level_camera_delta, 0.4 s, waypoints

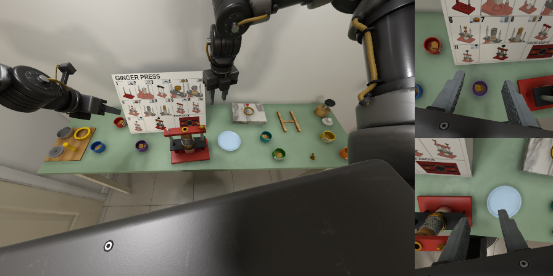R 42 385 419, -2 100 5, 94 0 35, 40. L -352 371 344, 11 85 52, 98 0 -22, 53. Base. Camera 649, 0 85 52, 100 0 0

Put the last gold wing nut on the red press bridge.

R641539509516516502500 L500500499 B500500500
